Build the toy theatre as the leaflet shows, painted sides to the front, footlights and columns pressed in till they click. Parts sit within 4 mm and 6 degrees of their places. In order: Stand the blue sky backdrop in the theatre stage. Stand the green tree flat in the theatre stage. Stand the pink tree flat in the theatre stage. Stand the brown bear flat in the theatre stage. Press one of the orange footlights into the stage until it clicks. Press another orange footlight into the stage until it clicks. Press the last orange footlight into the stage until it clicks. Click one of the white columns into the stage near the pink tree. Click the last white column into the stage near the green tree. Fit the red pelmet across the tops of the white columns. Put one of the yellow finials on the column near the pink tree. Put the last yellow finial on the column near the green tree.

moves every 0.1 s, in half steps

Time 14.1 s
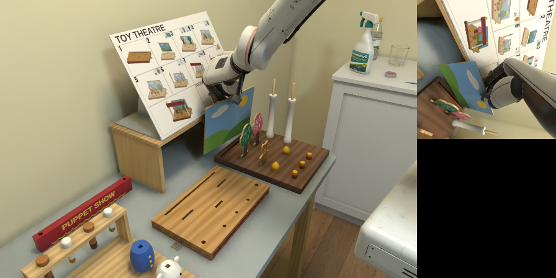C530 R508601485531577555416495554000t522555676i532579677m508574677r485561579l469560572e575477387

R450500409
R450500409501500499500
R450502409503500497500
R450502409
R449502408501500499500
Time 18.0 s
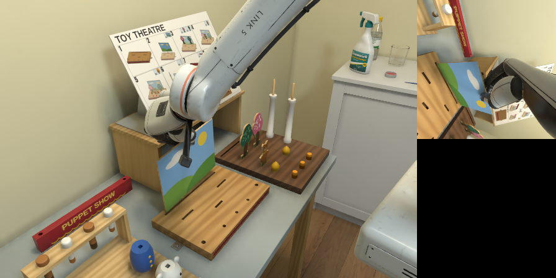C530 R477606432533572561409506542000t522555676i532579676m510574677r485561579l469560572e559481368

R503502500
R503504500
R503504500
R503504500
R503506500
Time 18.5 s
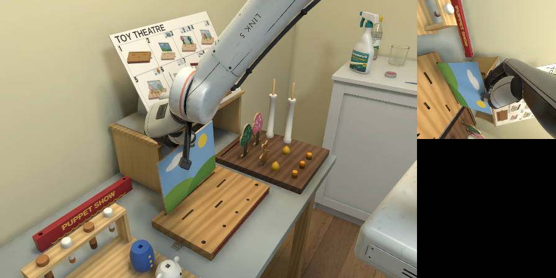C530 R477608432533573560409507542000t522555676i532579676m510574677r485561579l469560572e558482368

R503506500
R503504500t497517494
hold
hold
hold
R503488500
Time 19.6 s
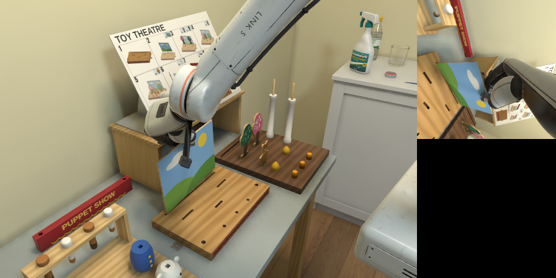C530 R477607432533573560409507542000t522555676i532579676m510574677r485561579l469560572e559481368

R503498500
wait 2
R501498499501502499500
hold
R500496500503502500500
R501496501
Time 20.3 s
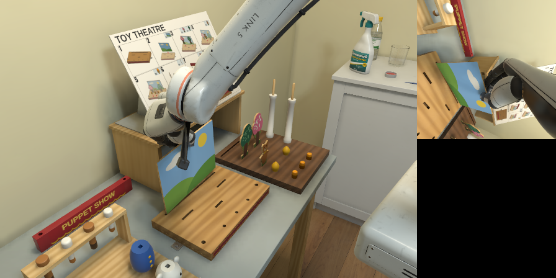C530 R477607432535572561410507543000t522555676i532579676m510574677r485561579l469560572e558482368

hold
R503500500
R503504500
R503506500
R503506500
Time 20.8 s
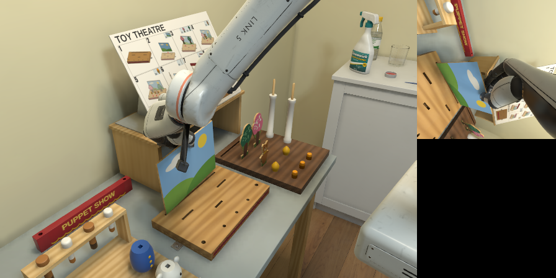C530 R476608432535571561410507543000t522555676i532579676m510574677r485561579l469560572e557482368

R503504500
R503504500
R503502500
hold
hold
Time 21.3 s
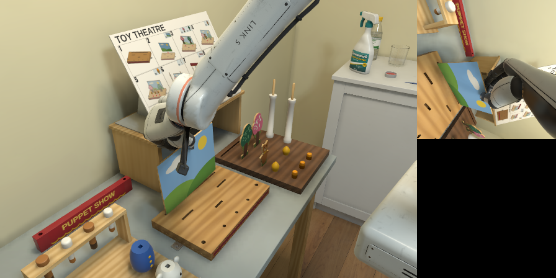C530 R476610432535571561410507543000t522555676i532579676m510574677r485561579l469560572e556483368

R500500497
R498504496
R498506496
R498506496
R500506497
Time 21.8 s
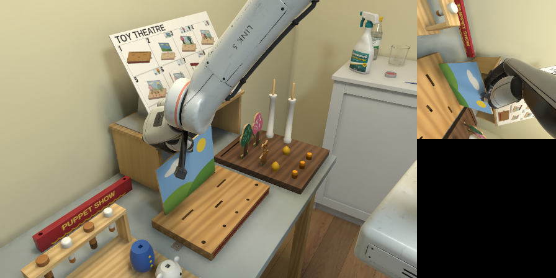C530 R475612431535571561410507543000t522555676i532579676m510574677r485561579l469560572e555484368

R503506500499500501500
R509506505496500504500
R513508509495502506500
R512508511493502505500
R510506509494500503500
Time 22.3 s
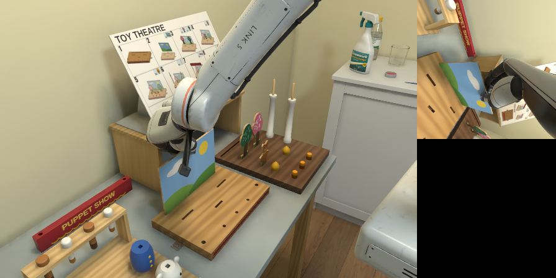C530 R477614434533575558410506544000t522555676i532579676m510574677r485561579l469560572e555484370

R509502505496498504500
R509502505496500504500t498512496i500496499m499492496
Rt499504499i500499500m499497499
Rt500499500i500501500m500501500
Rt500499500i500501500
Rt500498500i500502500m500502500
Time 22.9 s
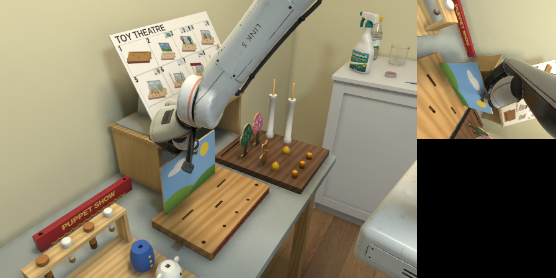C530 R478615434531577556410505544003t522553676i533580676m510576678r485561579l469560572e557483371

Rt500498500i500503500m500502500
Rt500497500i500503500m500503500
Rt500498500m500503500r500500501l500500501
Rt500498500i500501501m500507500r500499502l500500504
Ri501501501r500497509l501497507
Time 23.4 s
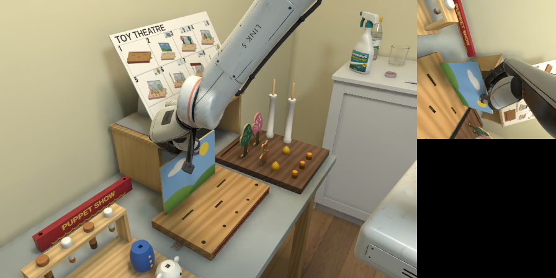C530 R478615434531577556410505544010t521550676i533583677m509580678r485560580l468560574e556483371

Rt500498500r500498506l502495506
R501490501r501496506l502496505
R504480504r501498505l501498504
R512464511r500498504
R524454521501502501500t500497500i500503500m499503500r500500503l500500502
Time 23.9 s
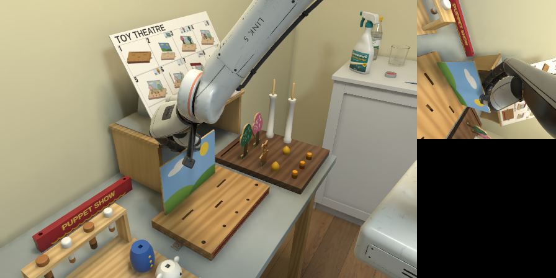C530 R479611435531577556410505544014t521548676i534584677m510585678r486556591l470555582e559481371

R539452541500504503500r500501502l500500502
R554462560500504503500r500501502
R566476570502506504500
R575488576500506506500r499501502
R578500578502506504500
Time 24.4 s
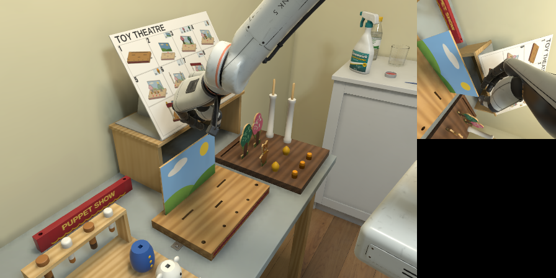C530 R493603451531578555412501547020t521546676i534587677m509587678r486557593l469555584e571475374

R578510581502506504500
R573522577502506504500
R573532574502508504500
R570542569502506504500
R565544562503506503500
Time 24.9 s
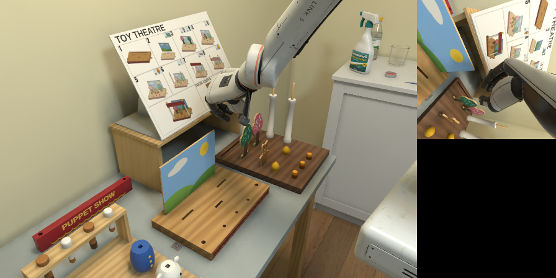C530 R513610472531579554415498552020t521546676i534587677m509587678r486557594l469555584e575476384

R552548547503504503500
R536548532502502504500
R519542517
R507534507
R503520500
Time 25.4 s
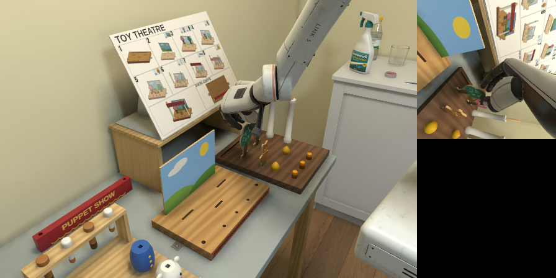C530 R522622480530579553416496554020t521546676i534587677m509587678r486557594l469555584e571482393

R501508499
hold
R501500499
hold
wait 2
R501498499t500503500i500497500m500496500
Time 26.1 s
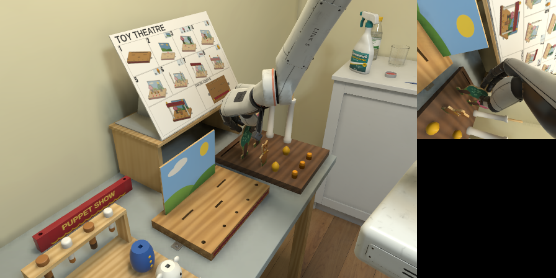C530 R522624480530579554416496554020t521546676i534587677m509587678r486557594l469555584e571482394

R501498499500502500500
R499500499i500497500
Ri500501500r500500499
Rt501506499i499498500m500497499r500500497l501501498
Rt500499500i500501500m501500500r501500500l501501500
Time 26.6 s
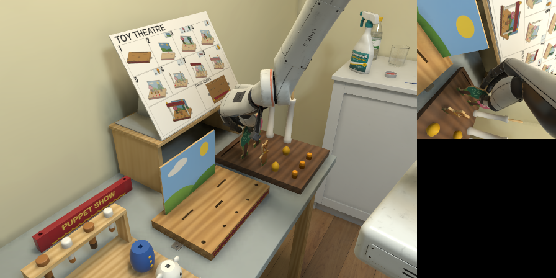C530 R521624480531579553416496555014t521549676i534584678m509584678r486557594l469555584e570483394

Rt500503499i500498499m500498499r500500499l501500500
Rt499499501i501499501m500499501r500500501l500500501
Rt500502501i500497501m500496501l500500501
Ri500497501r500500501
Rt500504500i500494500m500495500
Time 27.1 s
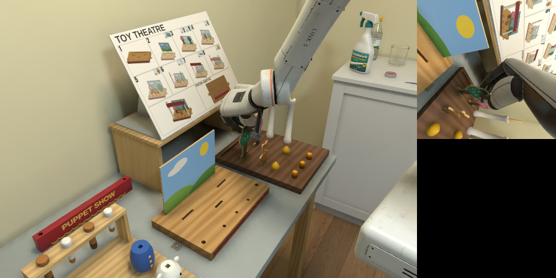C530 R521624480531579553416496555008t521551677i534582678m509580678r486557593l470556584e570483394

Rt500505500i500494500m500494500
Rt500505500i500494500
Rt500503499i499498499m500498499
Rt501511496i499495498m499496497r500500497l500500497
Rt502518493i498493496m499493495r500500496l501500496
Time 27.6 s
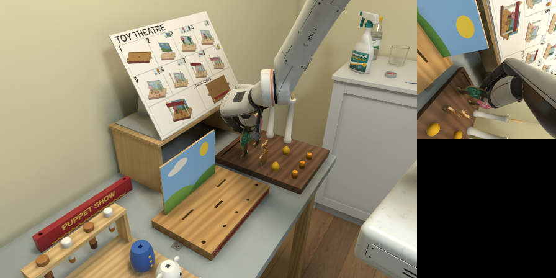C530 R521624480531579553416496555001t521554677i534577678m509576678r486557593l470556584e570483394

R501496499t502519493i498491496m499492495r500500496l501501496
R501490499i498490497m499491496r500500496l501501496
R503480500i498490497r500500496l501501496
R503466500r500501496
R501454496r500501496l500501497
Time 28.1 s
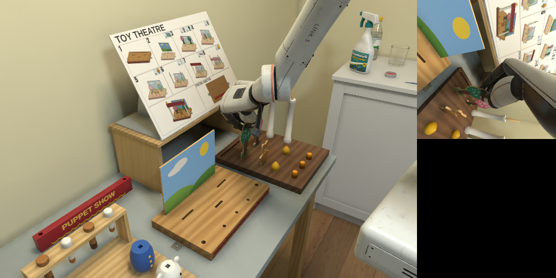C530 R521620480531579553416496555000t521555676i534576678m508575678r486557586l470557578e572480392

R495446490r500501496l500501497
R485446475
R474452455r499501496l500501497
R463466434
R455480419
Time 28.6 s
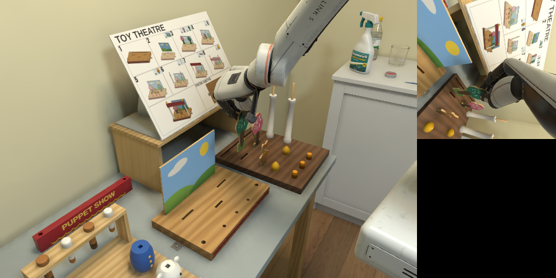C530 R517608473530579553416495555000t521555676i534576678m508576678r486558581l469558574e577474381

R449494411r500502499l500501499
R450510409
R455524416
R462534428r500502499
R473538446
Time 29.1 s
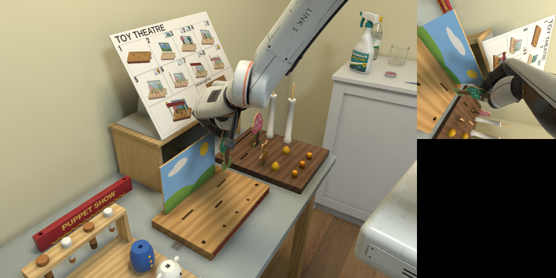C530 R502611448531578554416495555000t521555676i534576678m508576678r486560580l469560572e570476374

R484534467
R493522483
R498512493
hold
hold
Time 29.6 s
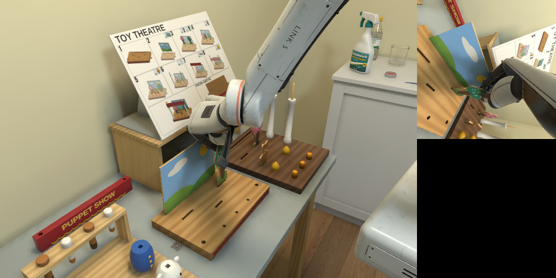C530 R500616443531578554416496555000t521555676i534576678m508576678r486561579l469560572e565479374

R504498501
hold
hold
hold
R501500501500498500500
hold
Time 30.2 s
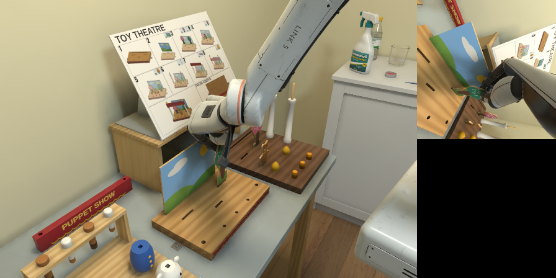C530 R500617443531579554416496554000t521555676i534576678m508576678r486561579l469560572e565478374

R501500501499498501500
R501498501499498501500
R503500503
R501504501
R501506501
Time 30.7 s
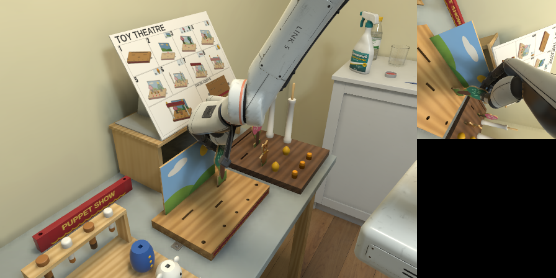C530 R500617444530579553416496553000t521555676i534576678m508576678r486561579l469560572e565479374

R501504499
R503504500
R503504500
R503504500
hold
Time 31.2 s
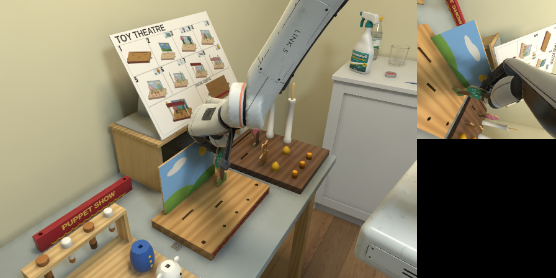C530 R500619444530579554416496553000t521555676i534576678m508576678r486561579l469560572e564479375

hold
hold
R503490500
R503480500
R503484500
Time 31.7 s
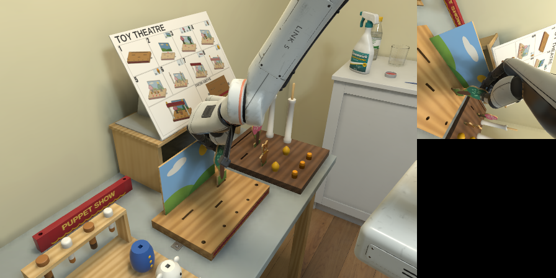C530 R499617444530579553416496553000t521555676i534576678m508576678r486561579l469560572e565478374

hold
hold
hold
R503500500
R503502497
R503504497501500501500
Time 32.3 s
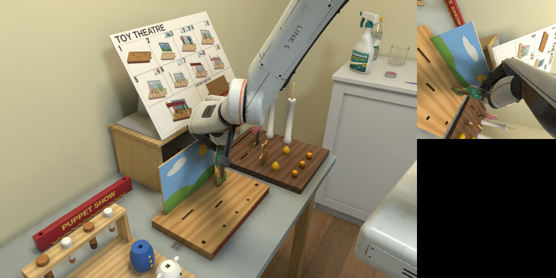C530 R500617443530579553416496553000t521555676i534576678m508576678r486561579l469560572e565478374

R501506499
R503508500
R503508500
R503506500
hold
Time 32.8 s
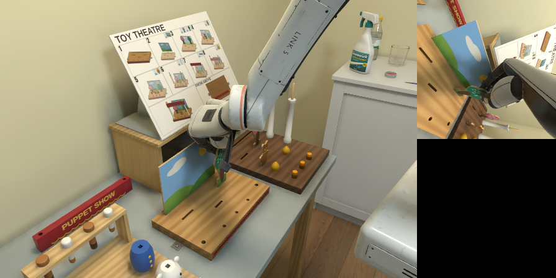C530 R500619443529579554416495553000t521555676i534576678m508576678r486561579l469560572e563480375

Ri497490496
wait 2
R506502503504496504500
R509504502508492510500
R510508501511488515500
R510510498514484518500
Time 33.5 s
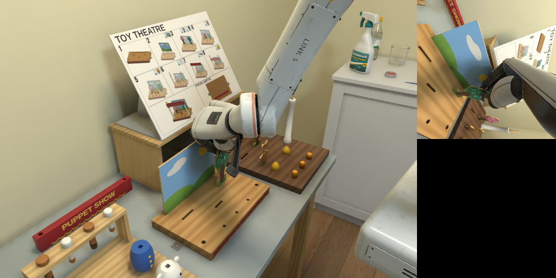C530 R500620444521578559413487548000t521555676i533576678m508576678r486561579l469560572e563480375

R508514494512482516500
R504512493508484515500
R503510494505492510500
R503506497t501513496i499492497m500492496
R500502500t500504499i500497499m500497499
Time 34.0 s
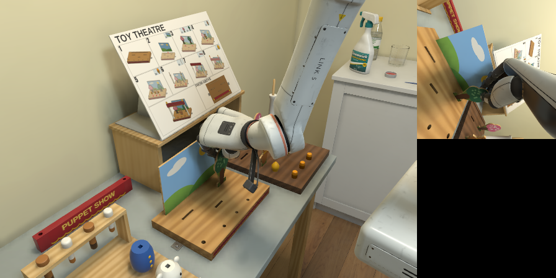C530 R500623443507575566411475538000t521555676i533576678m508576679r486561579l469560572e560482378

R501500501500498500500t500499500i500501500m500501500
Rt500499500i499501500
Rt500498500i499502500m500502500
Rt500498500i499502500m500502500
Rt500495500i500507500m500507499r500499502l500499502
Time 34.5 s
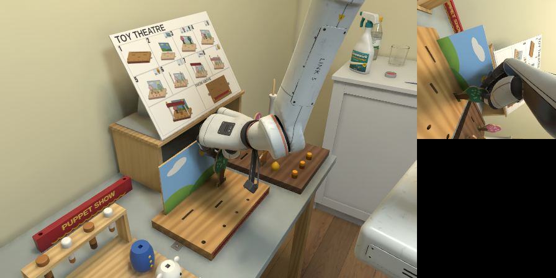C530 R500623443507575566411475537005t520552676i533579679m508579679r486561579l469560572e560483378

Rt501495500i500505499m500506499r500500505l500500504
Rt501497500m500504499r500499506l500498505
Rt501500500i501501500r500495507l501497508
Rr500497508l501498505
R503490500m501500500l501500504
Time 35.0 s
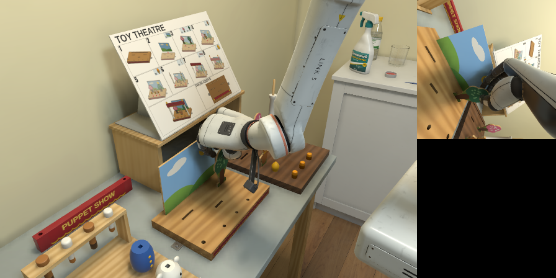C530 R500623443507575566411475537014t521549676i534585678m508584678r486557589l469556581e560483378

R504482501r500501504l501500502
R513474512500502500500r500500503l500500502
R527470524499504499500t500497500i500503500m500503500l500499502
R546474542496504496500
R561480558495506493500i500502500l501499501
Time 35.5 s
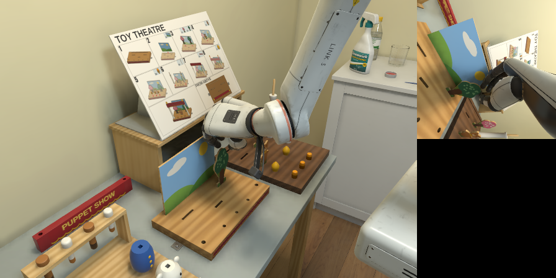C530 R505617448509576565411477539018t521547676i534587678m509587678r486557594l469556584e568478378

R567488572495508493500
R566492579495508493500
R565496589495508490500
R559496593495510490500
R550494594495510493500
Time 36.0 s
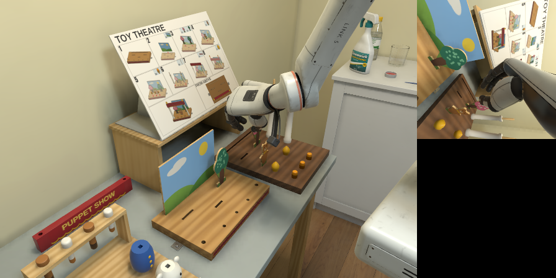C530 R523616470520578560413486547020t521546676i534587678m509587678r486557594l470556584e577476386

R546494598495508493500
R538498599497508492500
R529502593497508492500
R519512574497506494500
R514524553500504497500
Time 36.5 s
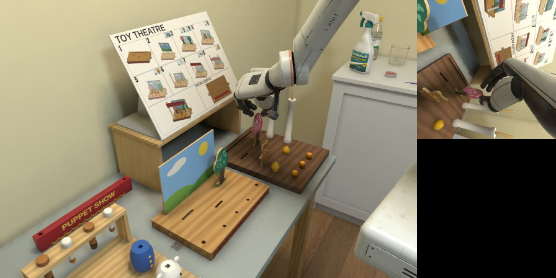C530 R533616493529579554415495553020t521546676i534587678m509587678r486557594l470556584e579480397

R507530525501502499500
R502528507
R499516499
R500506497
R500502497
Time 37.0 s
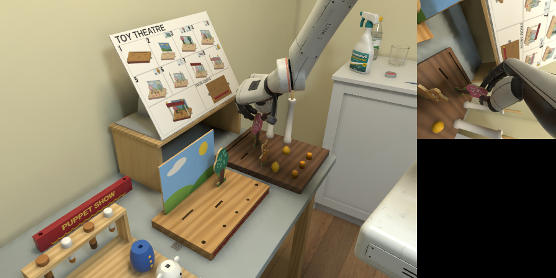C530 R534623499531579554416496554020t521546676i534587678m509587678r486557594l470556584e577484403

R500502497
hold
R501500499
hold
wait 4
R500498497
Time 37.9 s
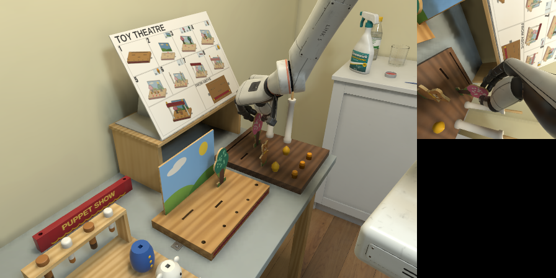C530 R534624499531579554416496554020t521546676i534587678m509587678r486557594l470556584e577485403

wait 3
Rt500501500i500499500m500499500
R501498499t500504499i499497499m500498499r500500499
R500498497499500501500t500501500i500497500m500498500r499500500
Rt500501500i500499500m500499500
Rt500505499i500497499m500498499r500500498l500500498
Rt500503501i500496500m500496500r501500500l500500501
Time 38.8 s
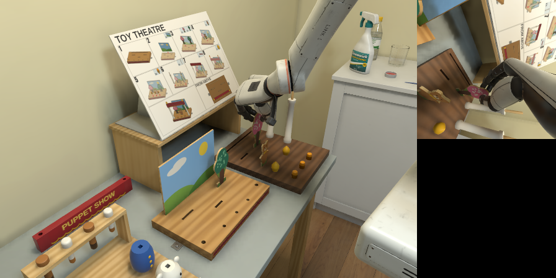C530 R533624498530579553416496554014t521549676i534584678m509585677r486557593l470556584e577484403

Ri500496500
Rt500501501i500497501m500497501r500500501
Rt500505500i500495500m500496500
Rt500505500i500495500m500495500
Rt500505500i500494500m500495500
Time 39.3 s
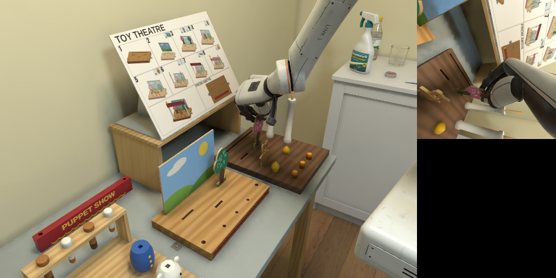C530 R534624498530579553416496554004t521553677i534578678m509580678r486557594l469555585e577484403

Rt500500499i500499500m500495500
Rt500506498i499497499m500499499l501500499
Rt501514495i498494497m499497497r500500497l501501497
Rt502521493i498491496m499495496r500500496l501501496
Rt502520493i498490496m499492496r500500496
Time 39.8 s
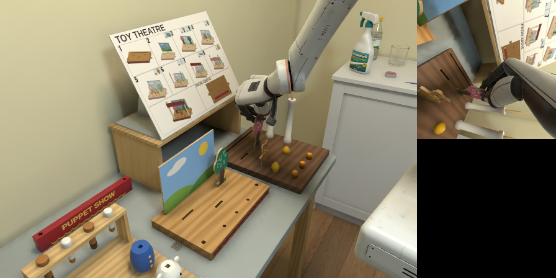C530 R534624498530579553416496554000t521555676i534576678m509577677r486557591l470556582e577485403

R501492499r500500496l501501496
R501486499t502518494r500500496
R501474499r500500496l501501497
R501462499r500501496l500500497
R500452494
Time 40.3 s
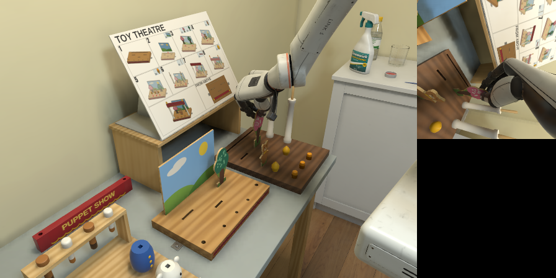C530 R533620498530579553416495554000t521556676i534576678m509577677r486557586l470557578e579482400

R498450482r499501496l500501497
R492458461
R488474438r499501497l500501497
R486488417
R484498405r500502498l500501498
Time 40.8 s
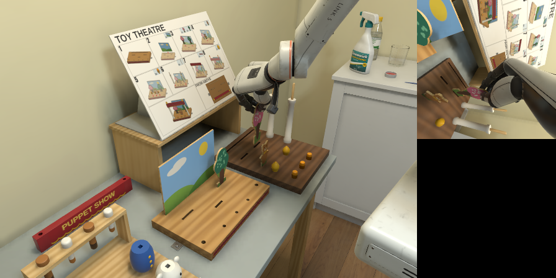C530 R531610485530579554416495554000t521556676i534576678m509577677r486559581l469559573e582475388

R482502400
R478502402
R471502404r499502499
R463504407
R454504410
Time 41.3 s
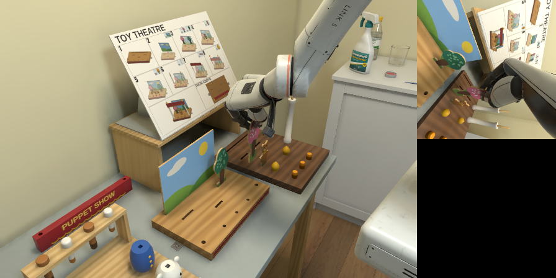C530 R524610461530579554416495554000t521556676i534576678m509577677r486561579l469560572e581472376

R449504413
R446504414
R445504415
R439502418
R435502420
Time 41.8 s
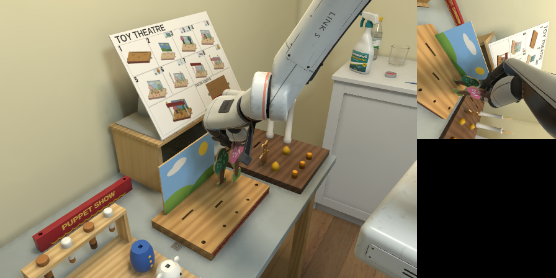C530 R507611435530579554416495554000t521556676i534576678m509577677r485561579l469560572e574473369

R431502430
R423502436500500500500
R418502442
R416504443
R428508451
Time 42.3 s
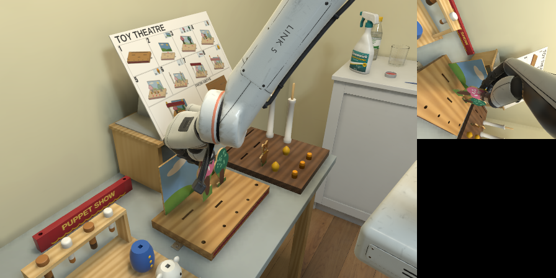C530 R486612418531578554416495555000t521556676i534576678m509577677r485561579l469560572e561479362

R441512460
R462516474
R478516483
R494512495
R500506500
